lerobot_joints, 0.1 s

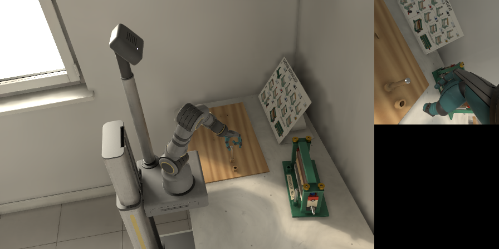R joints 38 20 84 142 93 -50 -79, 352 156 902, 4 -24 -97, 99 11 1, 26, tips 13 13 105, 12 66 105, 6 37 62. Torso joints 539. Base. Camera 104 -1138 2283, 2 74 -67, 98 -13 -12
{"j1.pos": 37.6, "j2.pos": 20.1, "j3.pos": 84.0, "j4.pos": 142.1, "j5.pos": 92.6, "j6.pos": -50.0, "j7.pos": -78.9, "grip.pos": 32, "thumb_x.pos": 12.6, "thumb_y.pos": 12.9, "thumb_z.pos": 104.7, "index_x.pos": 12.4, "index_y.pos": 65.6, "index_z.pos": 105.5, "middle_x.pos": 5.5, "middle_y.pos": 36.6, "middle_z.pos": 61.9, "t1.pos": 539.5, "forward.pos": 0.0, "left.pos": 0.0, "turn_left.pos": 0.0}

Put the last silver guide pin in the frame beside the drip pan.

{"j1.pos": 22.6, "j2.pos": 24.2, "j3.pos": 75.7, "j4.pos": 141.0, "j5.pos": 83.1, "j6.pos": -50.8, "j7.pos": -85.4, "grip.pos": 32, "thumb_x.pos": 12.5, "thumb_y.pos": 12.4, "thumb_z.pos": 104.7, "index_x.pos": 12.2, "index_y.pos": 66.2, "index_z.pos": 105.2, "middle_x.pos": 4.7, "middle_y.pos": 36.4, "middle_z.pos": 61.7, "t1.pos": 539.5, "forward.pos": 0.1, "left.pos": 0.0, "turn_left.pos": 0.0}
